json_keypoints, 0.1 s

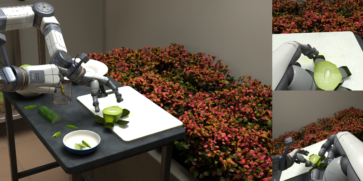R 417 16 253, -15 86 -49, 95 26 15, 16, tips 17 25 106, 17 69 107, 6 43 74, -10 41 67, -21 39 59. L 528 241 73, 50 -27 -82, -49 -87 -2, 96, tips 15 8 124, 23 -102 125, 6 -103 125, -10 -41 66, -21 -39 60. Camera 863 -1000 722, -17 89 -42, 98 21 5
{"right": {"points": [435.5, -87.1, 312.4, 400.1, 11.2, 250.5, 434.7, 20.4, 256.1], "thumb": [16.9, 24.9, 106.3], "index": [17.1, 68.8, 107.4], "middle": [6.5, 43.4, 74.5], "ring": [-9.7, 40.6, 66.5], "little": [-21.4, 39.3, 59.4]}, "left": {"points": [467.9, 273.7, 171.4, 499.4, 190.9, 71.9, 556.6, 291.4, 73.7], "thumb": [14.9, 8.2, 123.9], "index": [23.3, -102.0, 125.1], "middle": [5.9, -102.8, 124.9], "ring": [-10.0, -40.6, 65.7], "little": [-21.0, -39.2, 59.8]}}

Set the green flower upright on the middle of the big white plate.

{"right": {"points": [435.5, -87.1, 312.3, 399.9, 11.1, 250.4, 434.9, 20.5, 256.1], "thumb": [16.8, 24.3, 106.3], "index": [16.9, 68.7, 107.4], "middle": [6.5, 43.5, 74.6], "ring": [-9.8, 40.6, 66.5], "little": [-20.4, 39.3, 59.4]}, "left": {"points": [476.0, 268.1, 154.6, 507.5, 185.2, 55.1, 564.9, 286.0, 56.9], "thumb": [14.9, 8.1, 123.9], "index": [23.3, -102.1, 125.1], "middle": [6.0, -102.7, 124.9], "little": [-20.6, -39.3, 59.8]}}
